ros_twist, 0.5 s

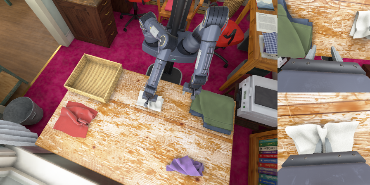R 544 -30 779, 0 0 -100, 2 -100 0, 9. L 453 230 911, 0 0 -100, 0 -100 0, 50. Base. Camera 935 57 1837, -38 -17 -91, -33 94 -4

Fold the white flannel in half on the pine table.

right_twist: {linear: {x: 0.001, y: 0.000, z: 0.062}, angular: {x: 0.00, y: 0.00, z: 0.00}}
right_gripper: {position: 0.005}
left_twist: {linear: {x: 0.001, y: 0.000, z: 0.000}, angular: {x: 0.00, y: 0.00, z: 0.00}}
left_gripper: {position: 0.050}
cmd_vel: {linear: {x: 0.000, y: 0.000}, angular: {z: 0.000}}
